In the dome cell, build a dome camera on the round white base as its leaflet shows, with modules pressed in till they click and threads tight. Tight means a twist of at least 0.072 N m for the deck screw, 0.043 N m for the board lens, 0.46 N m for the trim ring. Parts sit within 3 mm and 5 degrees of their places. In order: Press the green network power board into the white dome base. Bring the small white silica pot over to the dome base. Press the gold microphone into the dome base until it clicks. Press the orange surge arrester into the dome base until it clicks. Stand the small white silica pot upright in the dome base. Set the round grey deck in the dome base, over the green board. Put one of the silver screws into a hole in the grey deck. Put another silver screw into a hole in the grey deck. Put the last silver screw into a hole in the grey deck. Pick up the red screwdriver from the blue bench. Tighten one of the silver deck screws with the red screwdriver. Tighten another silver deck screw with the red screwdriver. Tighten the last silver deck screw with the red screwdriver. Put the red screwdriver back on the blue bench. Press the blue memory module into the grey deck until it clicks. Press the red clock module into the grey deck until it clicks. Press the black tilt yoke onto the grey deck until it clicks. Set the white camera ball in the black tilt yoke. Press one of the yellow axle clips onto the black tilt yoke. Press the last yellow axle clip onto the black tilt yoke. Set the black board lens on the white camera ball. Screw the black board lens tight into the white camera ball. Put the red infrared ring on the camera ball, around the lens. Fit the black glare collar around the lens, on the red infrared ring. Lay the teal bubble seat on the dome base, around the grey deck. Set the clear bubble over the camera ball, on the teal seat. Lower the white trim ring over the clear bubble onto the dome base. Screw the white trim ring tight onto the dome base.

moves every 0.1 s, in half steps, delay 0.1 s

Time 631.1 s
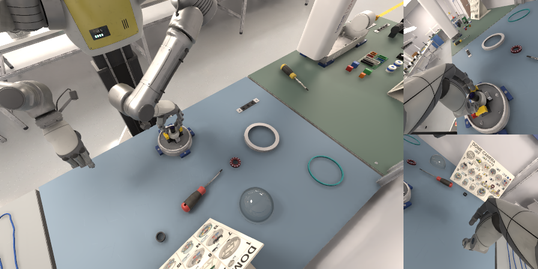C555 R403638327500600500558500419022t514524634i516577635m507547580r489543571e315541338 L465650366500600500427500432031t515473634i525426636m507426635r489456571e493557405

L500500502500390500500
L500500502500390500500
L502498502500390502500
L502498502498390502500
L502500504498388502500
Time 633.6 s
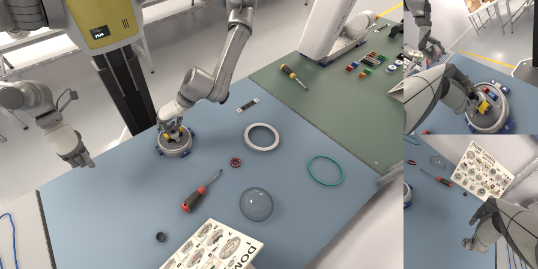C555 R403638327500600500558500419022t514524634i516577635m507547580r489543571e315541338 L466650365500600500597500526015t516467634i526436636m507435635r489456571e530572439

Lt500499500i500503499m500501500
Lt501493498i499505498m500502498r500500499
Lt501487497i499507499m500503498r500500497
Lt501488497i499506498
Lt501489497m499504498r500500497
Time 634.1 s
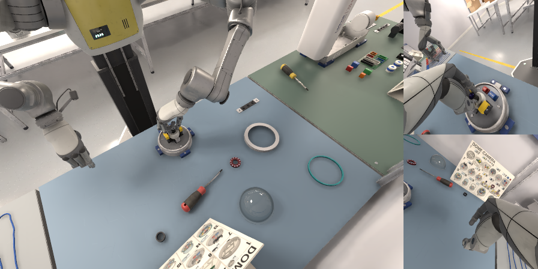C555 R403639327500600500558500419022t514524634i516577635m507547580r489543571e315541338 L466650365500600500597500526013t516466634i526437636m507437635r489456570e530572439

Lt501489497i499507498m499505498r500500497
L500498504500504500500t501489497r500500497
L500498504500526498500t501489497i498507498r500500497
L500500502500554498500t501489497r500499497
L498500502500582500500t501488496i498508497r500499497
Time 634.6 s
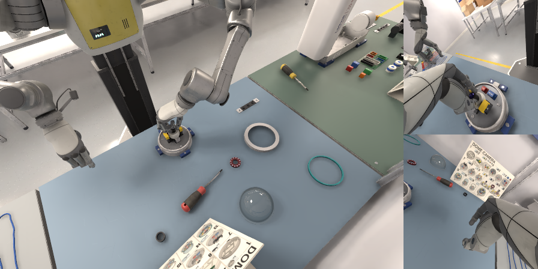C555 R403638327500600500558500419022t514524634i516577635m507547580r489543571e315541338 L466650366500600500599500513012t516466634i526437636m506438635r489456565e530573438

L498500502500602500500t501487496r500499497
L498498502500610500500t501485496i498509497m500505498r500499497
L498498502500610498500t501486496
L498498502500610498500t501486496r500499499
L498498504502612498500t501486496r499499499
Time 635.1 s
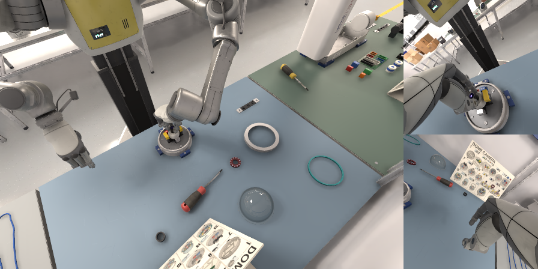C555 R403639327500600500558500419022t514524634i516577635m507547580r489543571e315541338 L466650365499600499571500429012t516465634i526437636m506438635r489455561e515576421

L498498504502612496500t501486496
L500498504500612496500t501486496
L500498504500612498500t501486496
L500498504500612498500t501486496
L500498504500612498500t501486496e462450478
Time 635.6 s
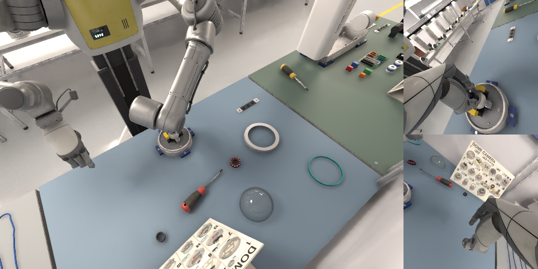C555 R403639327500600500558500419022t514524634i516577635m507547580r489543571e315541338 L465650365499600500477500403012t516465634i526437636m506438635r488454560e498569407

L500498506500612498500t501486496
L500498504500610498500t500486496
L500498504500612498500t500486496
L502498504500612498500t500486496
L502498504498612500500t500486496
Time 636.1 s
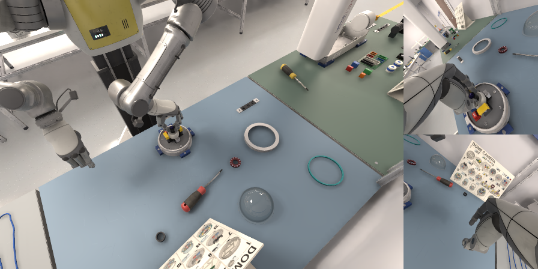C555 R403638327500600500558500419022t514524634i516577635m507547580r489543571e315541338 L465650366500600501405500467012t516465634i526437636m506438635r488454560e493555405

L502500504498610500500t500486496
L502498504500612500500t500486496e524450524
L500498504500612500500t500486495m500504498
L500498504500612500500t500486495
L500498504500610500500t500486495
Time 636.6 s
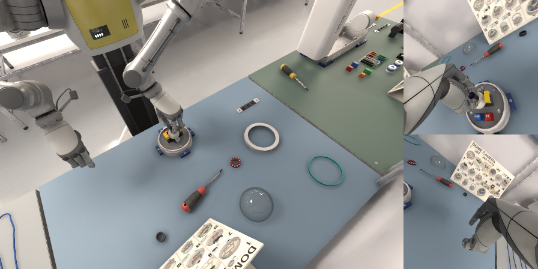C555 R403638327500600500558500419022t514524634i516577635m507547580r489543571e315541338 L466651365501600501422500563011t516465634i526437636m506438635r488454560e499541411

L500498504500608502500t500486496e548464548
L500498506498594502500t500486496
L502498506498574502500t500486496
L502498506500542502500t500486496
L500498504500516502500t500486496
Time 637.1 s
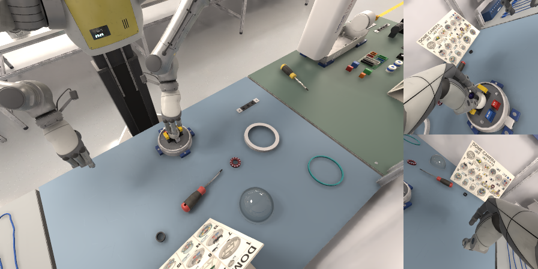C555 R403638327500600500558500419022t514524634i516577635m507547580r489543571e315541338 L466651365501600500492500600012t516465634i526437636m506438635r488454560e509533421

Lt500486496
Lt500486496
Lt500489497i499507497m500503499
Lt500496499i500502499m500501500
Lt500501500i500499500m500499500
hold
Lt500501500i499499500m500499500
Lt500501500m500499500
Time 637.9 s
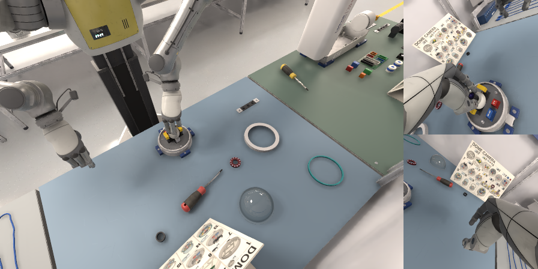C555 R403638327500600500558500419022t514524634i516577635m507547580r489543571e315541338 L466650366500600500495500600015t516467634i526436636m506436635r488454560e510532422

Lt500503500i500497500m500497500
Lt499506500i500491500m500491500r500501503
Lt499507500i500490499m500490500r500501506
Lt499504500i500493499m500493500r500501507
Lt500501500i500498500r501501506
Lt500498500r501501505
